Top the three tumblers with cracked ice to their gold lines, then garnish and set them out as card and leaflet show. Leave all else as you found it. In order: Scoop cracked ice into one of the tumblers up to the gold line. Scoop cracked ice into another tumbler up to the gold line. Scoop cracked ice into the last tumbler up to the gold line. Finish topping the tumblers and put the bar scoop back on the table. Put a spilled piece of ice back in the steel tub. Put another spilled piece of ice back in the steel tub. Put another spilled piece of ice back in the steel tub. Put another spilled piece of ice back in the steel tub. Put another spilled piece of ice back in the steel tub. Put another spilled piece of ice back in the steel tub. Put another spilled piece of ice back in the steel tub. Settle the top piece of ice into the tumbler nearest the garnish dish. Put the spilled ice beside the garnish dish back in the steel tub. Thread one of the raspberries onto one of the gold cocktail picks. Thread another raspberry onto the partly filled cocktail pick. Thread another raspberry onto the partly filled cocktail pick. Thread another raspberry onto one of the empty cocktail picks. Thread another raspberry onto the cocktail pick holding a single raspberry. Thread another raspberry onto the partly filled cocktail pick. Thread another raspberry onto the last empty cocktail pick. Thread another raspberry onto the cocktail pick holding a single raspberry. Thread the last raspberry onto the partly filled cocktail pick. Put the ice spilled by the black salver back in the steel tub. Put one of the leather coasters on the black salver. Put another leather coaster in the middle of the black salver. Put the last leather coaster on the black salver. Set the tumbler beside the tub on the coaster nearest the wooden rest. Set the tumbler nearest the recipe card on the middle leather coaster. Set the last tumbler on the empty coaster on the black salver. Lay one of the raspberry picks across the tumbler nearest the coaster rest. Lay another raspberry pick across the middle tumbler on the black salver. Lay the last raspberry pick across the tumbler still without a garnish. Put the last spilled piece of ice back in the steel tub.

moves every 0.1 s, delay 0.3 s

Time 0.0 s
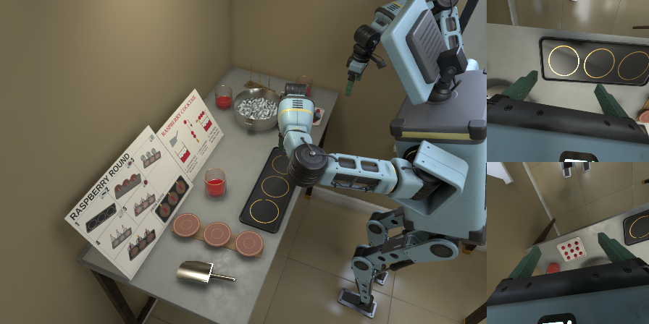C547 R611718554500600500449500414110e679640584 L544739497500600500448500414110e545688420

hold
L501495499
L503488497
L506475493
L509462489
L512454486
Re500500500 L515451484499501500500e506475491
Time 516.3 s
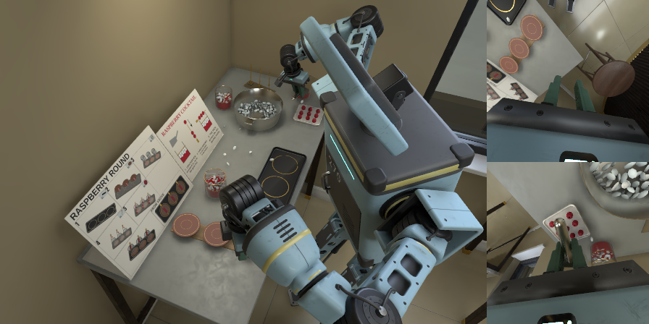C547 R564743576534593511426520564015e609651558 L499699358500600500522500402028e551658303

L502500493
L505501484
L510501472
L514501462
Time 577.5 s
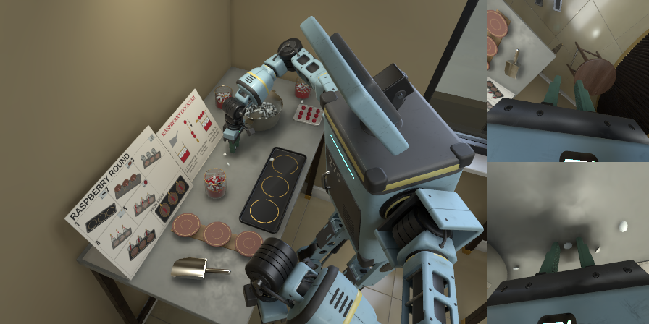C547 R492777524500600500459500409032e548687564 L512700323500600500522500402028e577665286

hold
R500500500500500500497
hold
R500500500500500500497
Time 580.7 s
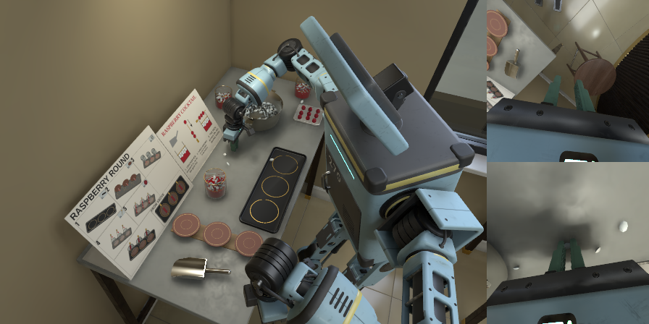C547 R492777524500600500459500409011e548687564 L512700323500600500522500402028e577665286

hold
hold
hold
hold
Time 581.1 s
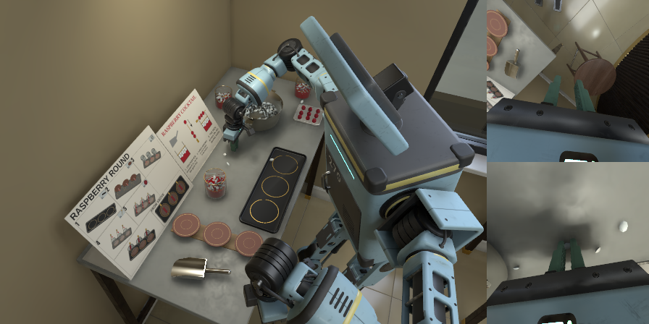C547 R492777524500600500459500409011e548687564 L512700323500600500522500402028e577665286

hold
hold
hold
hold
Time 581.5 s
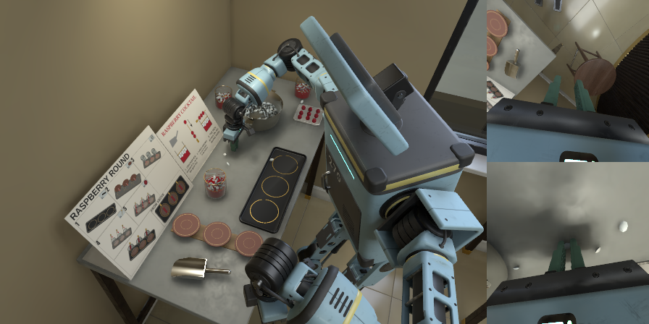C547 R492777524500600500459500409011e548687564 L512700323500600500522500402028e577665286

hold
hold
hold
hold
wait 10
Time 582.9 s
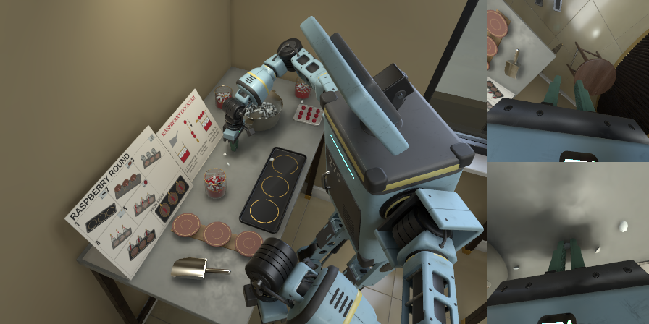C547 R492777524500600500459500409011e548687564 L512700323500600500522500402028e577665286

hold
hold
hold
hold
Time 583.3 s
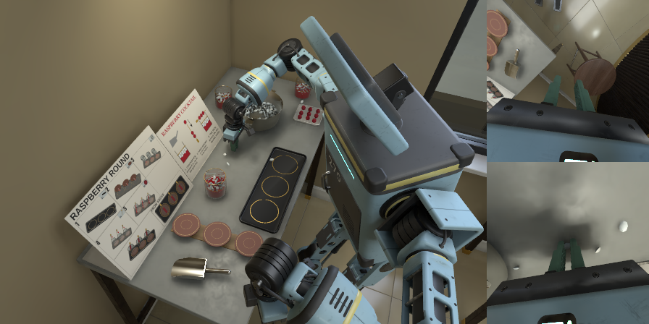C547 R492777524500600500459500409011e548687564 L512700323500600500522500402028e577665286

hold
R500495500
R500489501
R502479503499500500500
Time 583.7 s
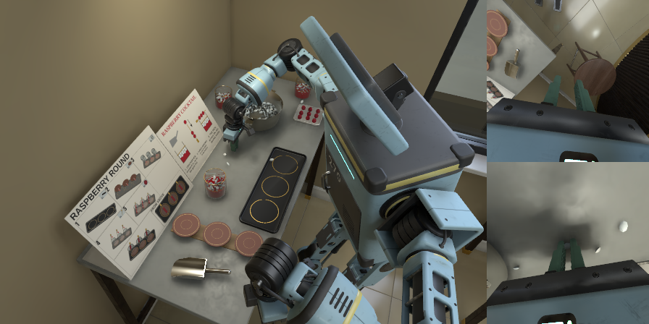C547 R492777524500600500459500409011e548687564 L512700323500600500522500402028e577665286

R504472508
R508467517498500501500
R512466526497500501500
R515467535498500501500
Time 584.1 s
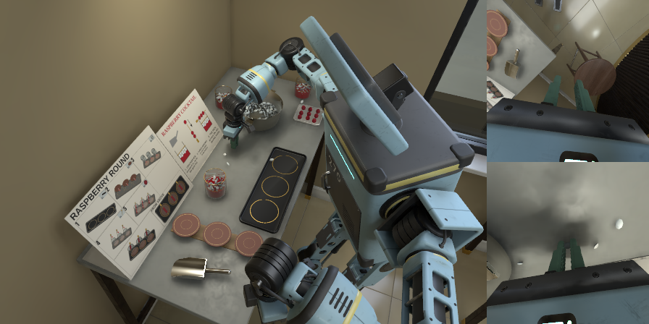C547 R492771525500600500459500409011e550685565 L512700323500600500522500402028e577665286

R516470540498500501500
R517476543
R519483545500499500500e536498502
R522493547502499499500e532500500
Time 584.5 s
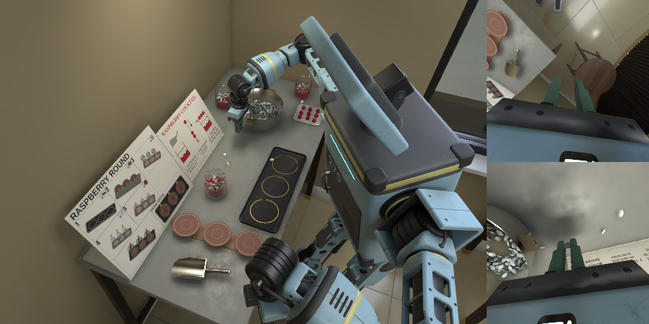C547 R497756536498600497459497409011e565681569 L512700323500600500522500402028e577665286

R525502545502500498500
R523513536502500498500
R517518526503500499500
R510525515
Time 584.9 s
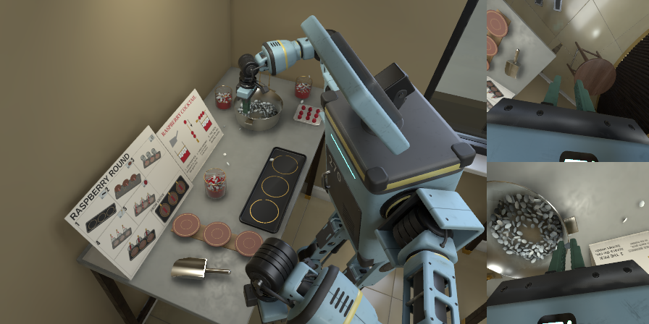C547 R506749556498600497460497408011e581679570 L512699323500600500522500402028e577665286

R504527505
R501522501
R500514500e497505501
R500507500e499504500
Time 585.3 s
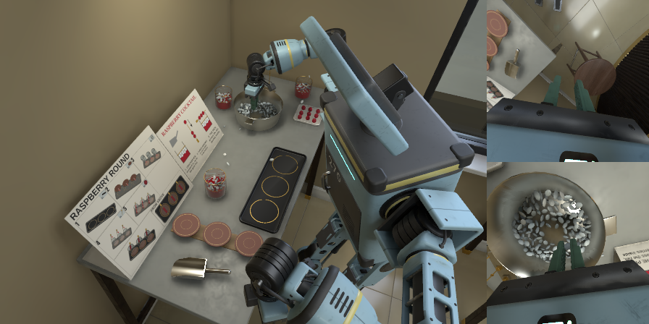C547 R514756568500600500460500408011e587678569 L512700323500600500522500402028e577665286

hold
hold
hold
hold
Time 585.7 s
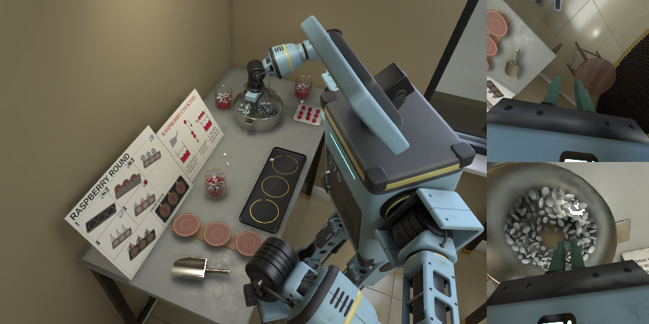C547 R514763568500600500460500408011e585679569 L512699323500600500522500402028e577665286

hold
R500500500500501500513
hold
R500500499500500500500
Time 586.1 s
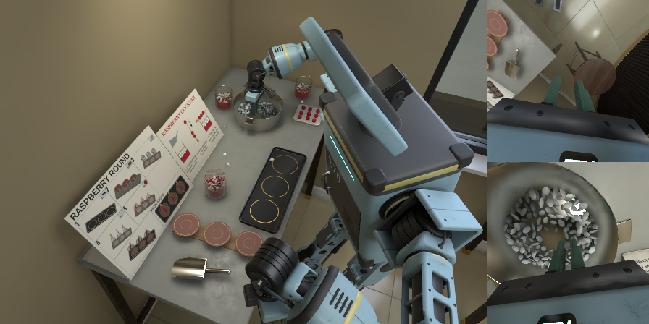C547 R514763568500600500460500408011e585679569 L512700323500600500522500402028e577665286

hold
R500500500
hold
hold
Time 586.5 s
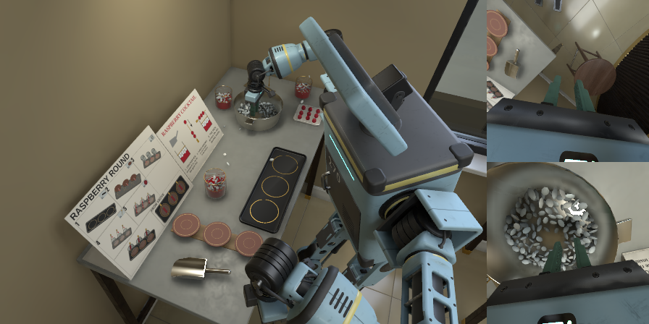C547 R514763568500600500459500409024e585679569 L512700323500600500522500402028e577665286

hold
hold
hold
hold
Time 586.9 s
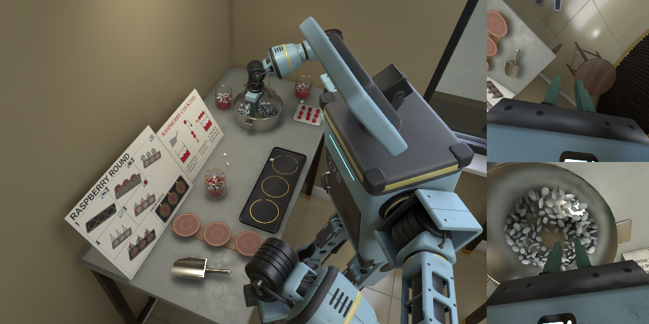C547 R514763568500600500459500409024e585679569 L512700323500600500522500402028e577665286

hold
R500492500
R499483499500500500503
R497473495
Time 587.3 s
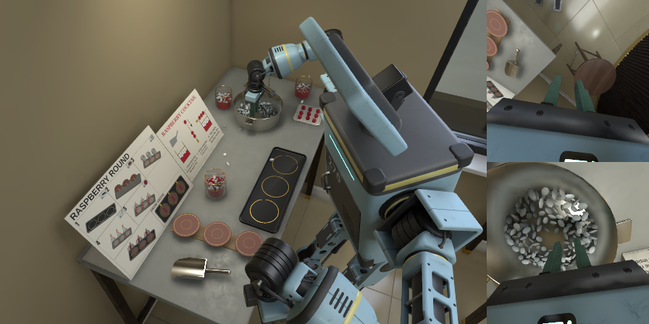C547 R514763568500600500459500409024e585679569 L512700323500600500522500402028e577665286

R493467489
R485473478
R477484468501500499503
R473494460
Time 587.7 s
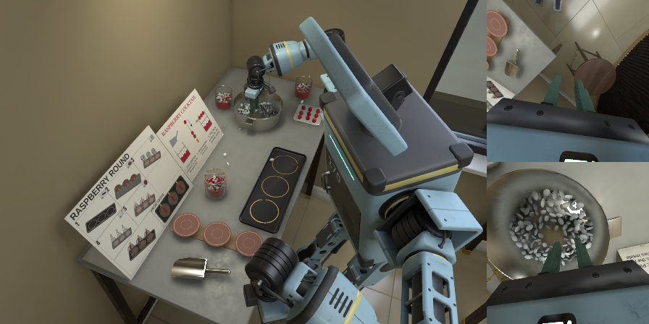C547 R513756567500600501459500409027e586678569 L512700323500600500522500402028e577665286

R471500456
R471506455
R473510455
R474513455500499500500
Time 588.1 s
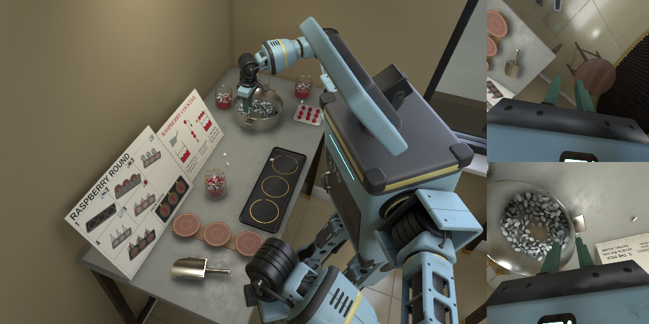C547 R504748554501600501459501409030e578679569 L512700323500600500522500402028e577665286

R474515456
R476517458
R479517462e461506485
R485513471
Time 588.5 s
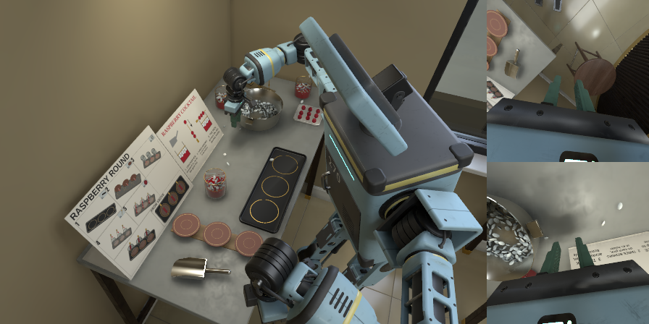C547 R492752534501600501460501409030e559682567 L512700323500600500522500402028e577665286

R490507481
R497506492
hold
hold
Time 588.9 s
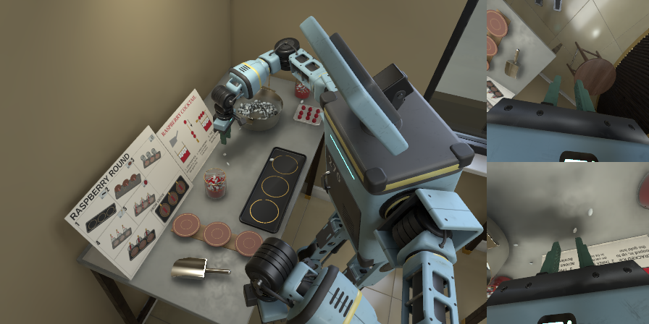C547 R483759517500600501460501408030e542685561 L512699323500600500522500402028e577665286

hold
R500506499
R500514498
R500520498
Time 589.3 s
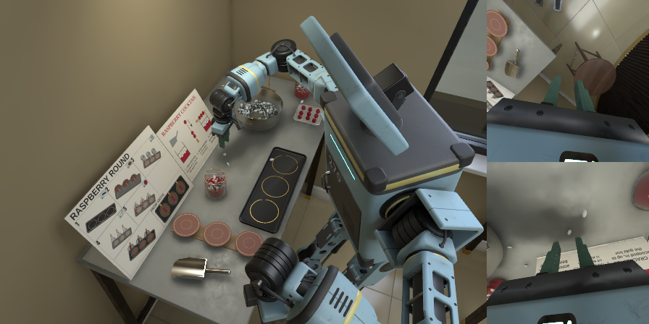C547 R482760515501600501460501408030e540686560 L512700323500600500522500402028e577665286

R500522498
R500520499
R500517500
R500512500500501501500
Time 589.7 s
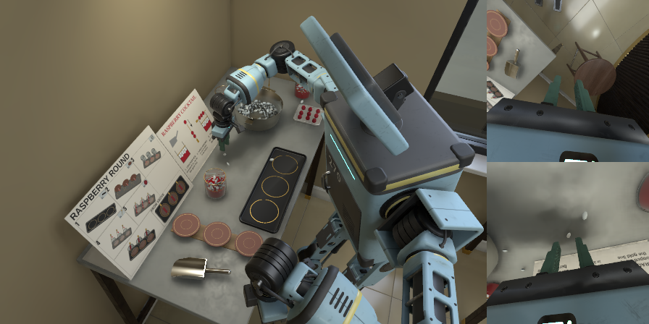C547 R482766515501600501460501408030e539687559 L512700323500600500522500402028e577665286

R500508500
R500504500500500500500
hold
hold
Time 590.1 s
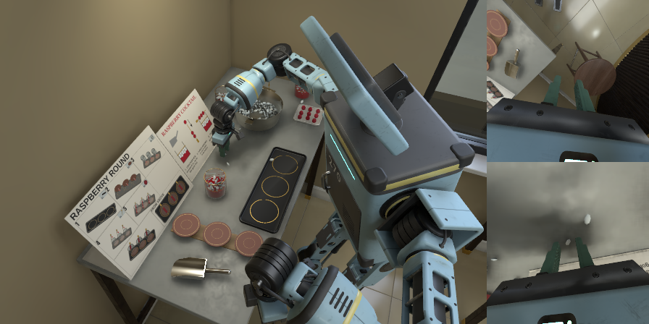C547 R482773514500600501460501409030e537689558 L512700323500600500522500402028e577665286

R500500500
R500501500
R500503500
R500504500
R500504500
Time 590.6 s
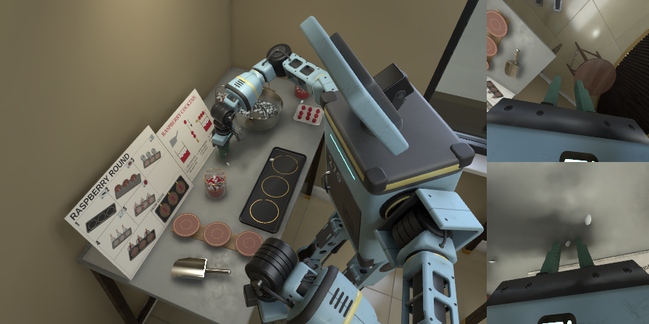C547 R482774514500600501460501409030e537689558 L512700323500600500522500402028e577665286

R500504500
R500503500
R500503500
R500504500
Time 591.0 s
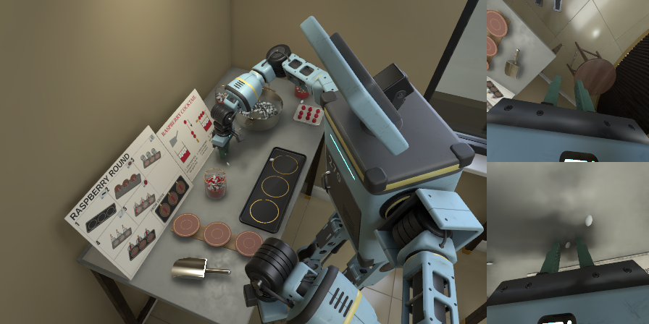C547 R482776514500600501460501409030e537690558 L512700323500600500522500402028e577665286

R500500500500500500503
R500500500500500500503
hold
hold
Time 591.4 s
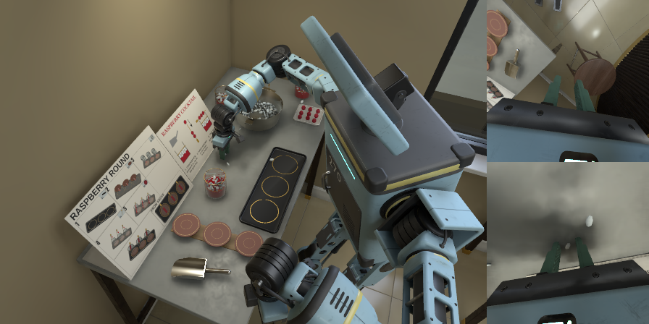C547 R482777514500600500460500409029e536690558 L512700323500600500522500402028e577665286

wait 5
R500500500500500500497
hold
R500500500500500500497
hold
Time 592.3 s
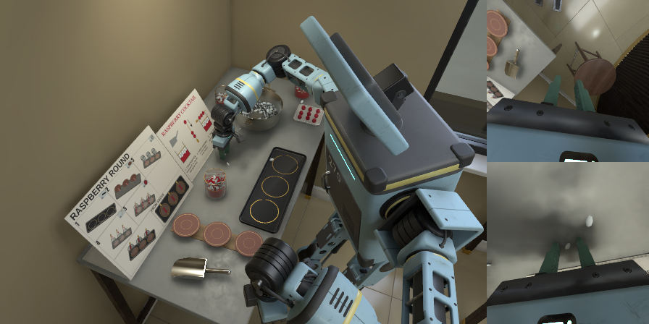C547 R482777514500600500460500409032e537690558 L512700323500600500522500402028e577665286

R500500500500500500497
hold
R500500500500500500497
hold
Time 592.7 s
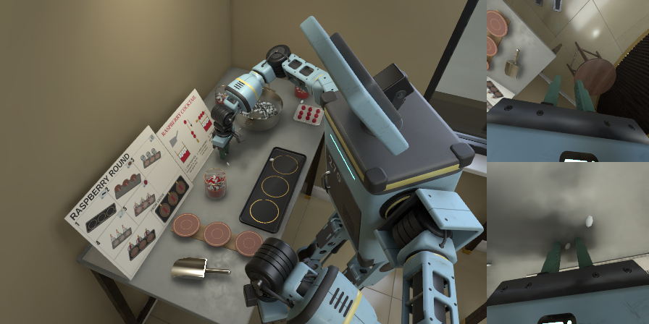C547 R482777514500600500460500409028e537690558 L512700323500600500522500402028e577665286

R500500500500500500497
hold
R500500500500500500497
hold
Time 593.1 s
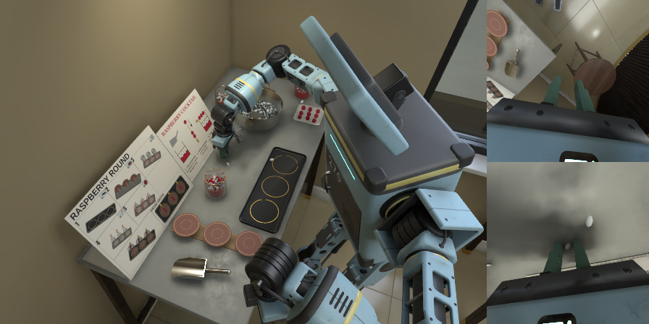C547 R482777514500600500460500409022e537690558 L512700323500600500522500402028e577665286

R500500500500500500497
hold
R500500500500500500497
hold
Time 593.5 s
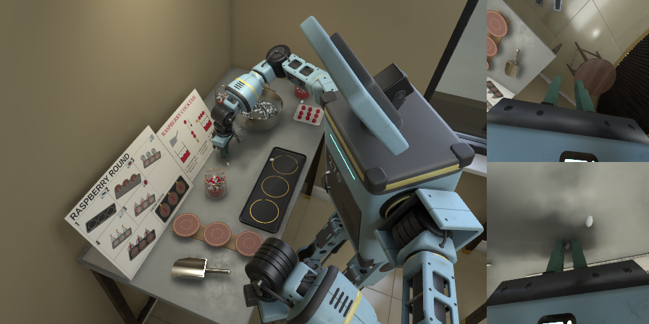C547 R482777514500600500460500409016e537690558 L512700323500600500522500402028e577665286

R500500500500500500497
hold
hold
hold
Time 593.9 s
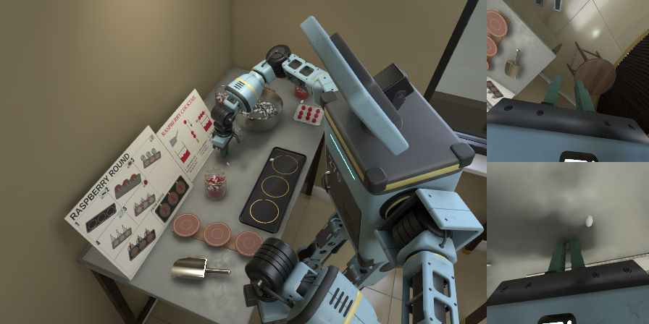C547 R482777514500600500460500409011e537690558 L512700323500600500522500402028e577665286

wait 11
R500495500
R500489501
R503481504
R507475509
R514473519499500500500
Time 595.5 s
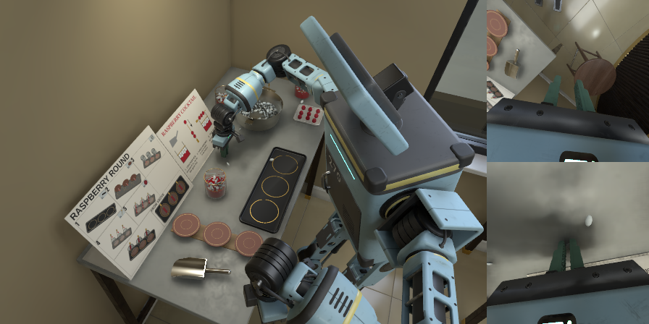C547 R482776514500600500460500409009e537690558 L512700323500600500522500402028e577665286

R520473529
R524474535499500500500
R524473538
R523474540499500500500
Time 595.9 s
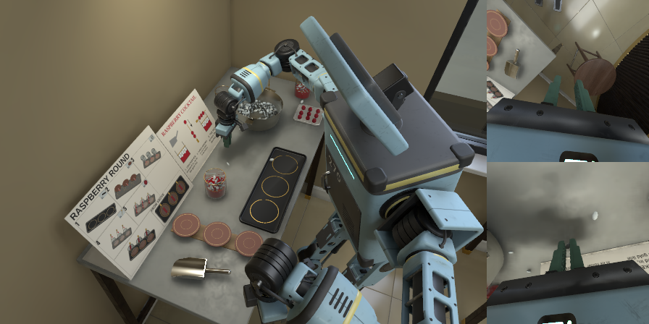C547 R486764521500600500459500409009e544686562 L512700323500600500522500402028e577665286

R522477542
R523484544
R524491546e537496502
R525499547e536498501
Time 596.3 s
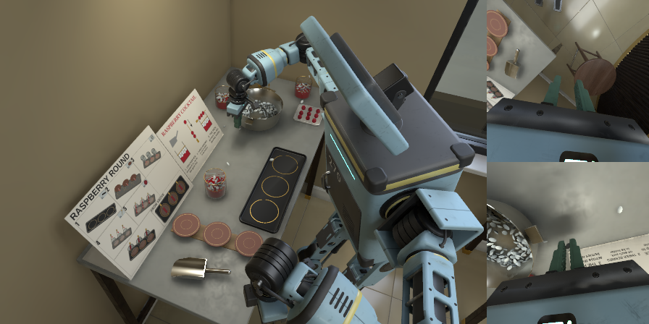C547 R497752538499600499459498409009e563681568 L512700323500600500522500402028e577665286

R525505545e530497499
R521511537e521497499
R516519526501500499500
R507523515
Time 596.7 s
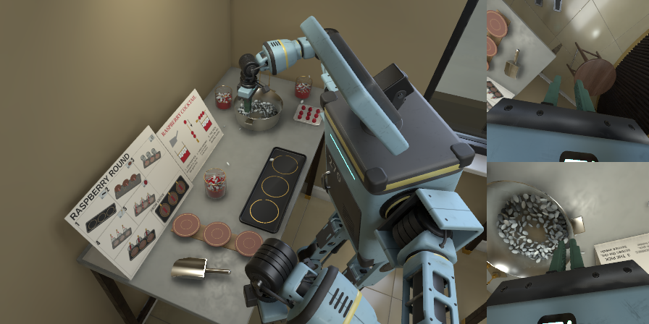C547 R507749559499600499459499409009e580679570 L512699323500600500522500402028e577665286

R504528506
R501521501
R500513500
R500506500
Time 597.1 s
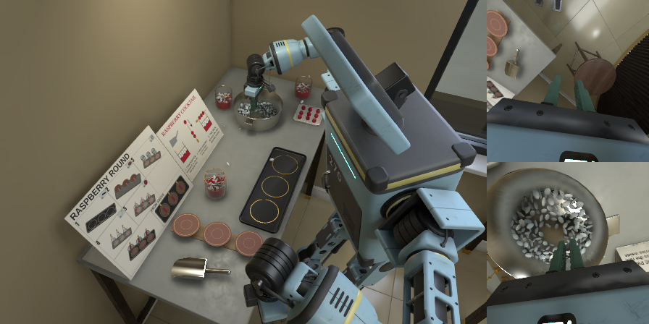C547 R513756568500600500460500409009e586678569 L512700323500600500522500402028e577665286

R500502500
hold
hold
hold
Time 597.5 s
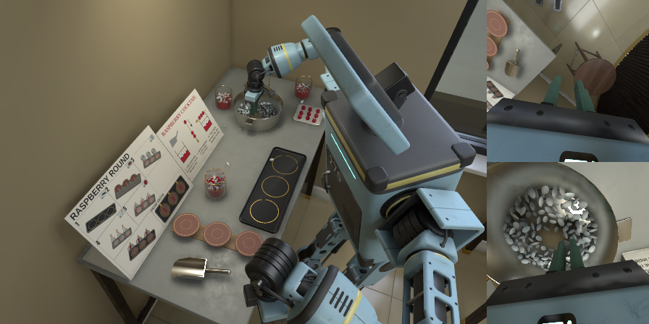C547 R513763569500600500460500408009e584678569 L512700323500600500522500402028e577665286

hold
R500500500500500500515
hold
hold
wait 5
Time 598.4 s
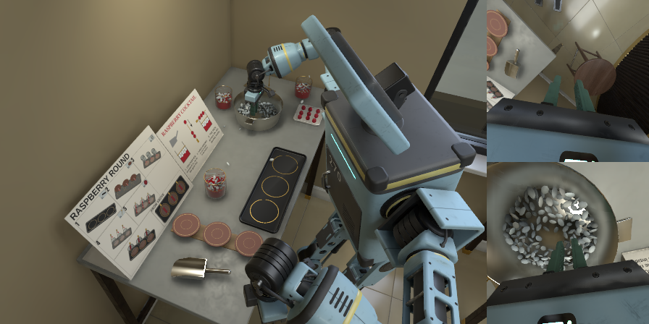C547 R513763569500600500460500408022e584678569 L512700323500600500522500402028e577665286

hold
hold
hold
hold
hold
